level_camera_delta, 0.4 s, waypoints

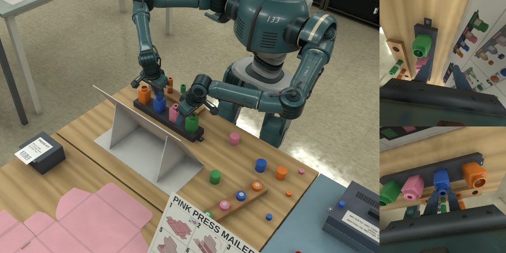R -82 1077 1288, 17 96 20, -77 1 63, 22. L 20 1052 1120, -27 94 22, -63 0 -77, 52. Base. Camera 2050, 3 70 71, 100 -4 0

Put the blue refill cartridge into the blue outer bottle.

R500501500500500500511 L500500500
